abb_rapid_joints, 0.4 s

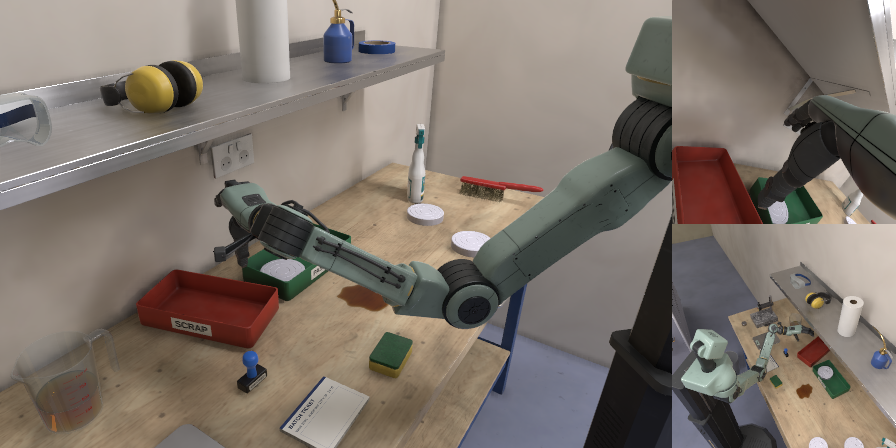R joints -88 42 80 -67 -81 54, 320 705 270, 59 20 -78, 75 24 62, 115, tips 19 -13 148, 27 125 149, 5 126 150, -16 126 145. Torso joints 684. Camera -588 652 742, 87 -15 -46, -17 -98 0
MoveAbsJ [-88.2,42.3,80.0,-66.8,-81.5,54.0], vmax, fine, tool0;
g_MoveTo 115.2;
Set_thumb [19.4,-12.9,147.5];
Set_index [27.3,125.1,149.1];
Set_middle [5.2,125.7,149.9];
Set_ring [-16.2,126.2,145.4];
Set_torso [683.7];

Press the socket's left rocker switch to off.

MoveAbsJ [-77.1,33.1,92.4,-56.7,-64.5,43.6], vmax, fine, tool0;
Set_thumb [19.3,-12.8,147.6];
Set_ring [-16.3,126.1,145.5];
